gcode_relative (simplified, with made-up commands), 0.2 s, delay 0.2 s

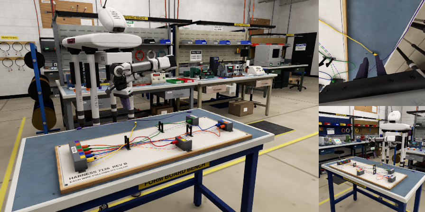R 503 -146 131, -6 25 -97, -98 -20 1, 21. Base. Camera 1488 -805 437, -71 66 -25, 68 73 -1

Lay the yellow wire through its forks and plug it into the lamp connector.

G91 G1 X-8.7 Y10.5 Z-22.2 A1.0 B0.0 C0.5 S20.6
